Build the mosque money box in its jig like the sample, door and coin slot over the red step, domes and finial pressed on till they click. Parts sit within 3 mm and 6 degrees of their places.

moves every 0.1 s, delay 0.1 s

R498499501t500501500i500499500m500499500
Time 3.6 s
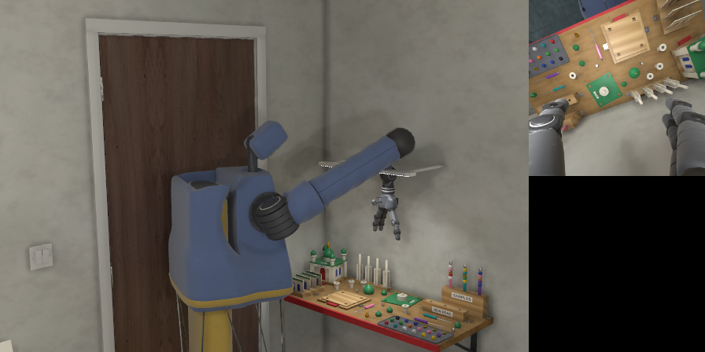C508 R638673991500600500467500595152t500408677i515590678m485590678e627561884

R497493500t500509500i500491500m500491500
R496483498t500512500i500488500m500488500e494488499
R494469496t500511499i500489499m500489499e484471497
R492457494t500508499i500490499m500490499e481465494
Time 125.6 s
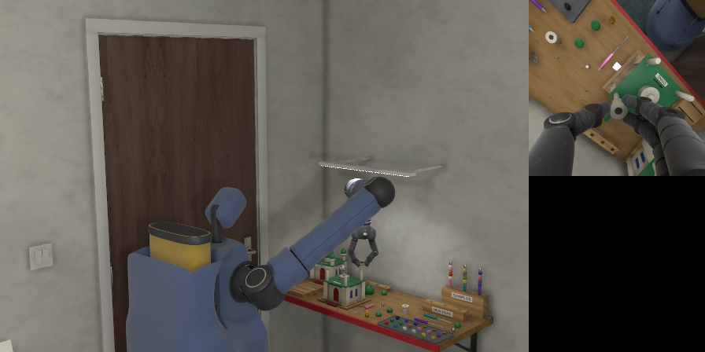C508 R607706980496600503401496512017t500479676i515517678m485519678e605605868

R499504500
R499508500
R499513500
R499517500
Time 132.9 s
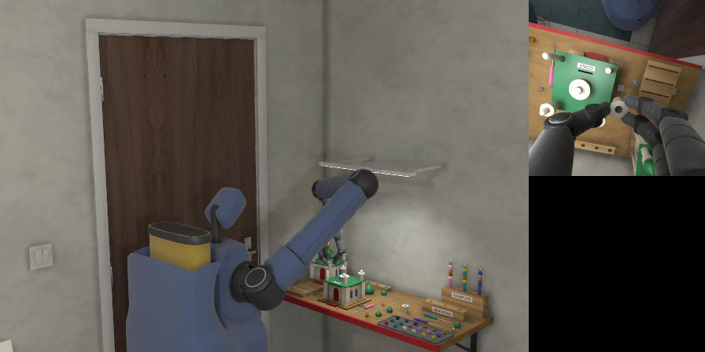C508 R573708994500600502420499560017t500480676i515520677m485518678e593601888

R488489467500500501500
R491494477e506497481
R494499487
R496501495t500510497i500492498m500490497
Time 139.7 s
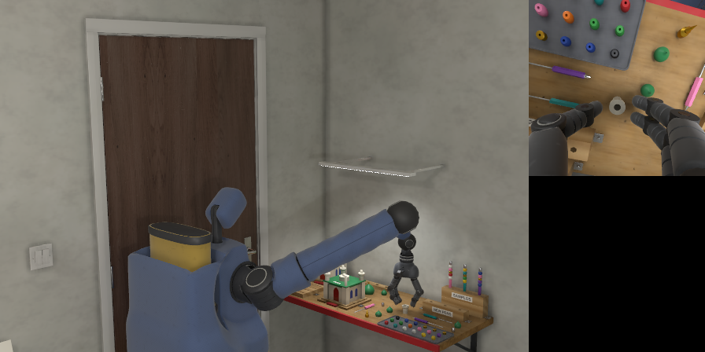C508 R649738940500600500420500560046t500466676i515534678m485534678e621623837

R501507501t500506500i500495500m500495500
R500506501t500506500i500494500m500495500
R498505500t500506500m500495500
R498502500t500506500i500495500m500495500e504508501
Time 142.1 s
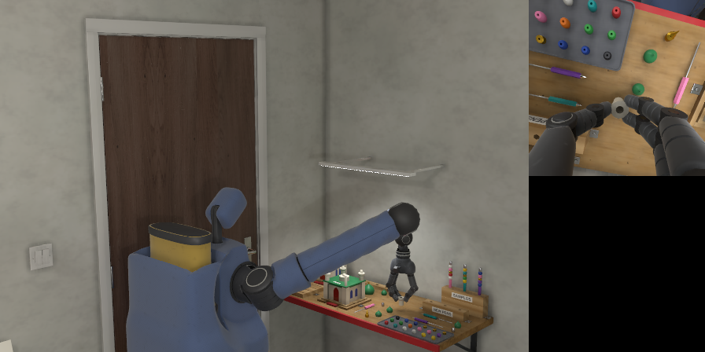C508 R644733942500600500420500560016t500482676i515521678m485520678e622624837

R456472515e491484510
R453469516e491484511
R453470515e491485511
R453470515e484475512
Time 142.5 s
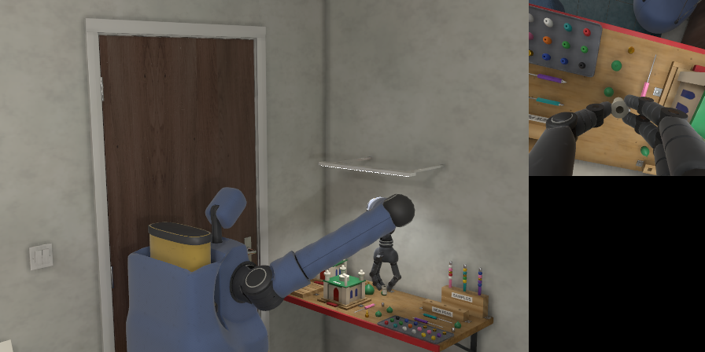C508 R626722948500600500420500560016t500482676i515521678m485520678e618617840

R453471515e479470513
R453470515500500501500e481474513
R456472514e486482512
R460475513e490487511
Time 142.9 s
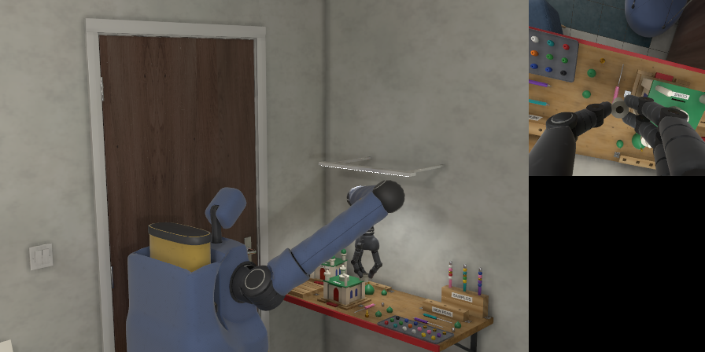C508 R607710954500600500420500560016t500482676i515521678m485520678e610605845

R464478513e492491511
R467487512501500503500e496497508
R470496510502500504500
R478501506
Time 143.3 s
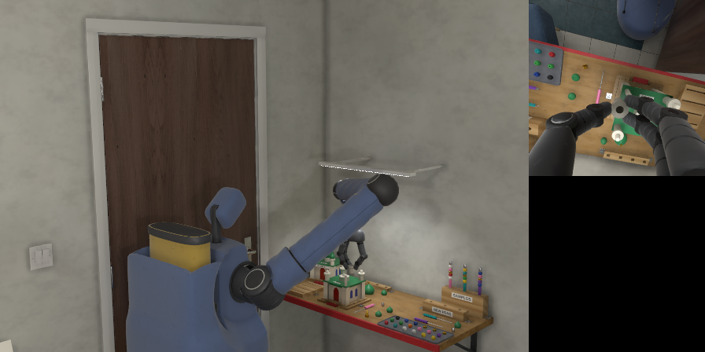C508 R591703960497600502420497560016t500482676i515521678m485520678e606600850

R487504503
hold
hold
hold
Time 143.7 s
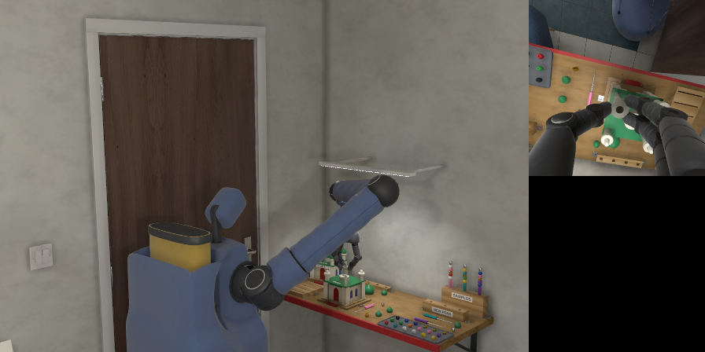C508 R588704961497600502420496560016t500482676i515521678m485520678e606601851

R498499500
hold
R499500500
R499500499
R499501499500500501500
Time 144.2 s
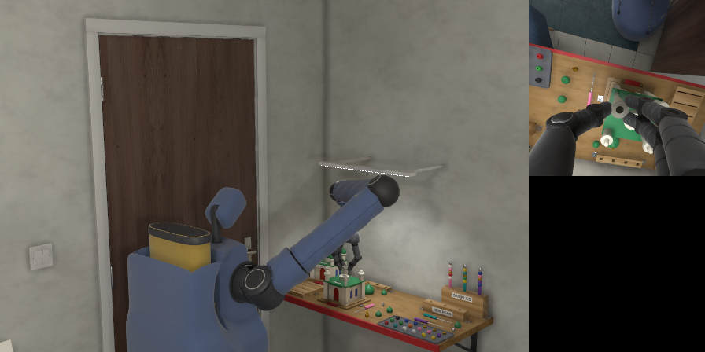C508 R588705961496600502420496560016t500482676i515521678m485520678e606601851

R499502499
R500502500
R499501500
R498501500
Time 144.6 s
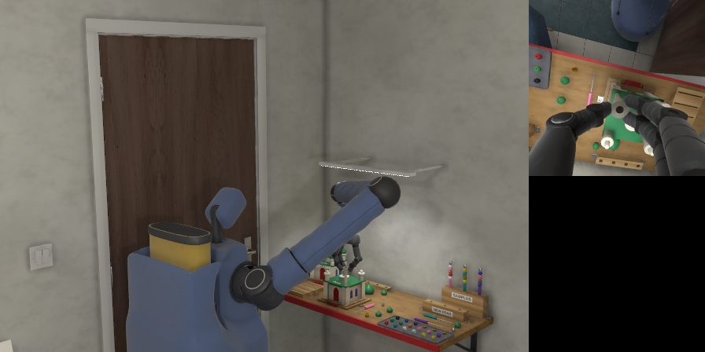C508 R588706961495600502420495560016t500482676i515521678m485520678e607602851

R498503500
R499506500
R499511500
R499515500
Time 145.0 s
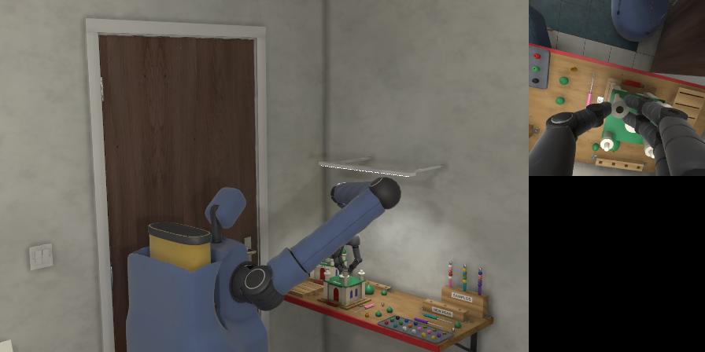C508 R588708961495600502420495560016t500482676i515521678m485520678e608603851

R499518500e506509504
R499517500e505508504
R498515500
R498510500
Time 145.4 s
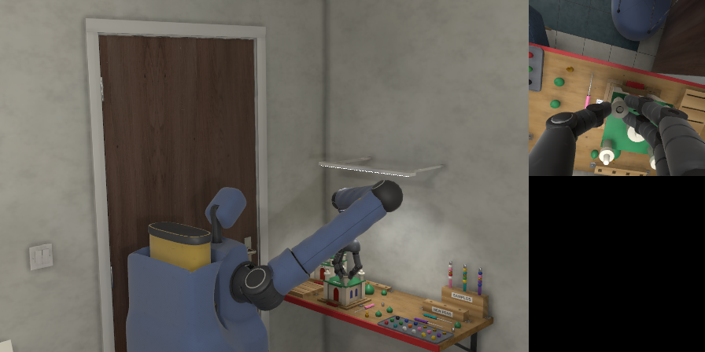C508 R588715961495600502420495560016t500482676i515521678m485520678e610606853

hold
hold
hold
R499499500
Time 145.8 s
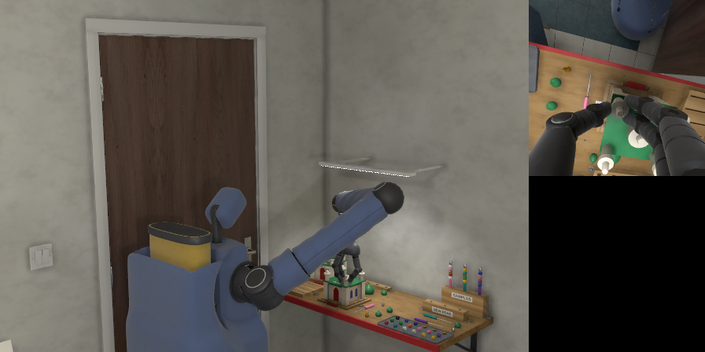C508 R588718961495600502420495560016t500482676i515521678m485520678e611608853

hold
hold
R499499499
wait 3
Rt500507498i500493498m500494498
R499498500t500499500i500499500m500499500
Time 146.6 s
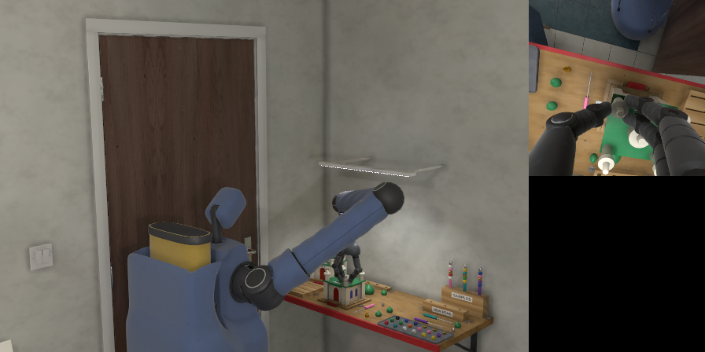C508 R588718961495600502420495560016t500482676i515521678m485520678e611608853

R499497500t500498500i500501500m500502500
R499496500t500498500i500503500m500503500
R498491500t500497500i500504500m500504500
R498484499t500491500i500508500m500508500
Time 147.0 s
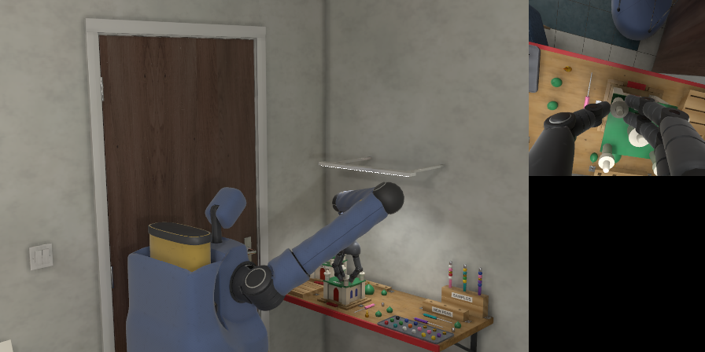C508 R588717961495600502420495560022t500479677i515523678m485522678e611608853

R499476498t500490500i500509500m500509500
R501473495i500505500m500506500e493488492
R509482488499503499500
R518495480499506499500
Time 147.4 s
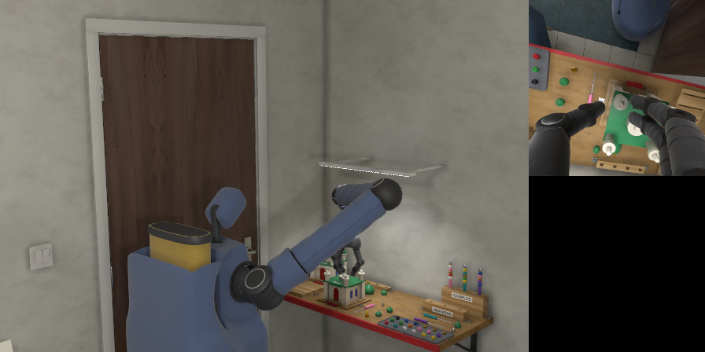C508 R589708959496600502421495561039t500469677i515531678m485530678e609604850

R524510477499507498500
R525519477499507498500e510513483
R523523478498508498500e510513485
R521523478498508497500e510514485
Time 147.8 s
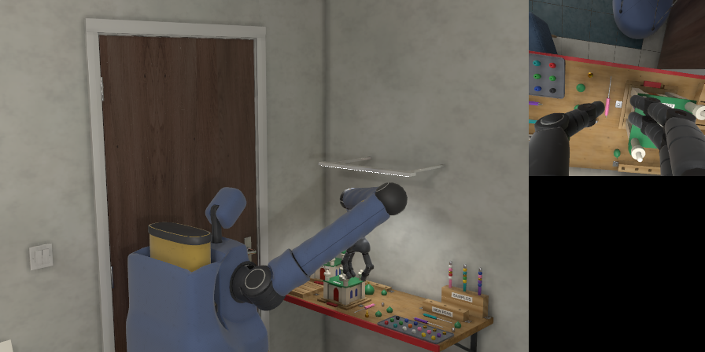C508 R600714950498600501427497569040t500468677i515531678m485530678e611606842

R521524478499506498500e512517484
R521527478e513519482
R523530476e513521481
R523531476e513522480
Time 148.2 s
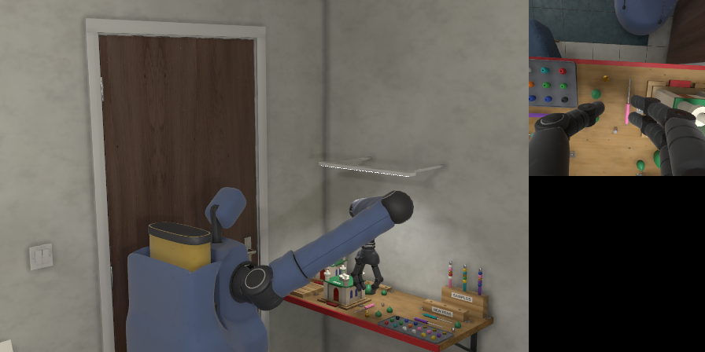C508 R609725940499600500432499574040t500468677i515531678m485530678e616613835

R520527479
R516522484
R509516491
R504512496
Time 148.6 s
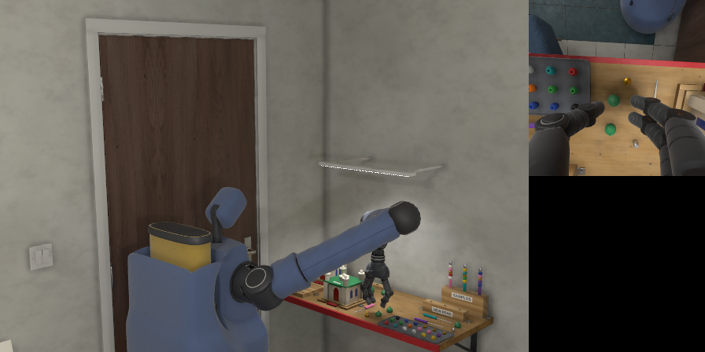C508 R618737932499600500432499573040t500468677i515531678m485530678e620621827

R500506499
R499501499
hold
hold
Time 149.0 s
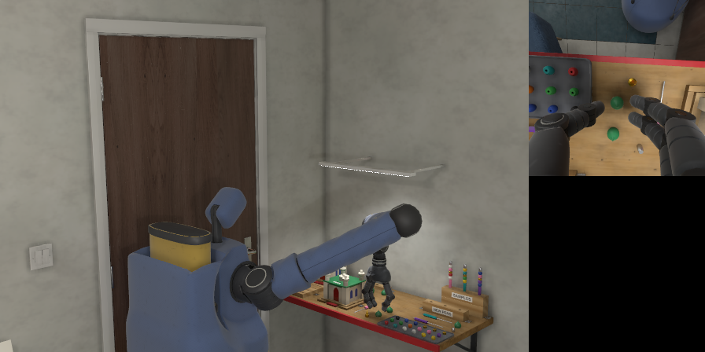C508 R619739931500600500432500573040t500468677i515531678m485530678e621623826

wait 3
R499498501
hold
R498498500
hold
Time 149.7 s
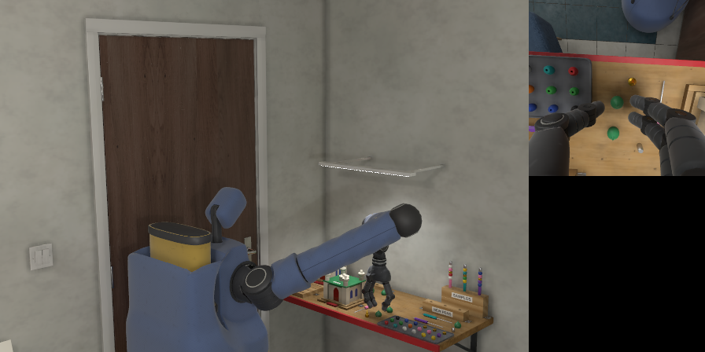C508 R619739931500600500432500573040t500468677i515531678m485530678e621623827

hold
R500501500t500505500i500494500m500495500
R500504500
R500509500t500505500m500495500
